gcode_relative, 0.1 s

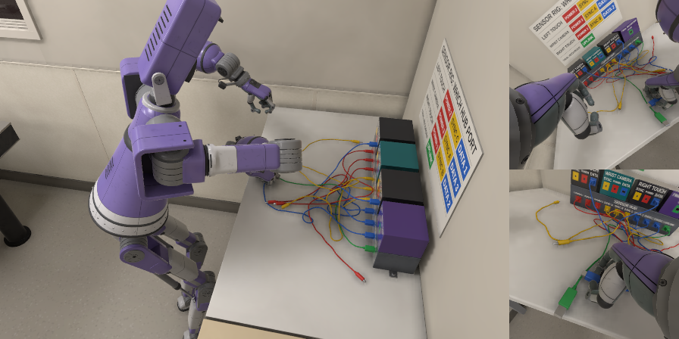R 387 33 -4, 18 28 -94, 85 -53 0, 4, tips 19 32 107, 18 59 108, 6 43 69, -10 40 61. L 428 188 188, 14 -12 -98, -77 60 -19, 7, tips 17 -31 106, 18 -63 108, 6 -43 74, -10 -40 66. Base. Camera 45 -946 1041, 21 69 -69, 95 -31 -3

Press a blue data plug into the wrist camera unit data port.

T1 G91 G1 X0.0 Y0.0 Z1.6 A0.0 B0.0 C0.0 S0.0
T1 M100 (middle) 0.0 0.0 -1.0
